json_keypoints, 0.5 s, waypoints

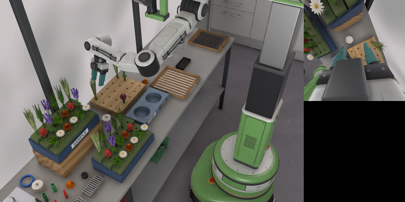R 721 341 1027, 9 31 -94, 96 -28 0, 56. Base. Camera -285 1319 2192, 40 -59 -70, -85 -52 -5
{"arm": {"points": [710.0, 303.3, 1140.5, 684.4, 351.7, 1027.1, 757.5, 330.4, 1027.1]}, "base": [0.0, 0.0, 0.000]}

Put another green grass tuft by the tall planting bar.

{"arm": {"points": [813.1, 250.5, 1109.9, 786.7, 300.3, 997.3, 860.3, 280.7, 997.1]}, "base": [0.0, 0.1, 0.000]}
